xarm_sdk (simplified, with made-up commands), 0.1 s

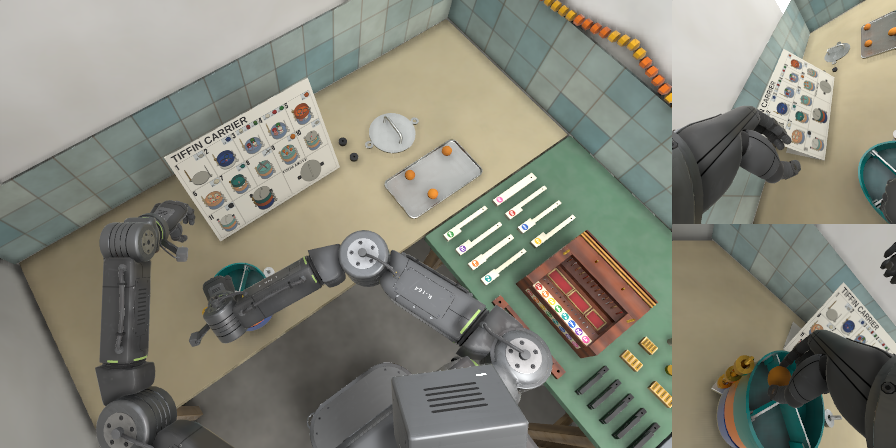R 531 168 972, 0 1 -100, 100 -8 0, 15, tips 12 20 104, 13 58 105, 5 38 53, -8 35 47, -18 35 42. L 653 141 1132, 0 0 -100, -70 71 0, 24, tips 13 -21 104, 17 -57 105, 4 -58 105, -10 -58 102, -23 -60 92. Base. Camera 185 76 2026, 31 -21 -93, -57 -82 0
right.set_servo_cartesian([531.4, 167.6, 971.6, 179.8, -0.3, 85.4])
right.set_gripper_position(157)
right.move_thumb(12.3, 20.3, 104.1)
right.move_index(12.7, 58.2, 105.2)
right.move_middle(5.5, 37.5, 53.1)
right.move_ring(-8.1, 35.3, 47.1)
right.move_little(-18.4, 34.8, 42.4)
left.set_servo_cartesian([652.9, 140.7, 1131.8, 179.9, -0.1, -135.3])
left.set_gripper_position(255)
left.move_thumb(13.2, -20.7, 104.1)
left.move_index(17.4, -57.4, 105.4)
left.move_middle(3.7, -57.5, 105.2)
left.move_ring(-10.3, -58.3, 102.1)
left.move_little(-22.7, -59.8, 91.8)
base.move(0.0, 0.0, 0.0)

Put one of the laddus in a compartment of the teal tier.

right.set_servo_cartesian([531.5, 167.1, 968.7, 179.9, -0.3, 85.4])
right.set_gripper_position(0)
right.move_thumb(12.9, 28.9, 102.3)
right.move_index(13.8, 49.2, 103.2)
right.move_middle(5.5, 37.5, 53.0)
right.move_ring(-8.2, 34.5, 47.9)
right.move_little(-18.1, 34.9, 42.3)
left.set_servo_cartesian([652.9, 140.6, 1131.8, 179.9, 0.0, -135.3])
left.set_gripper_position(257)
left.move_thumb(13.1, -20.8, 104.1)
left.move_middle(3.7, -57.6, 105.2)
left.move_ring(-10.4, -58.2, 102.3)
left.move_little(-22.8, -59.2, 91.9)
base.move(-0.1, 0.0, 0.0)
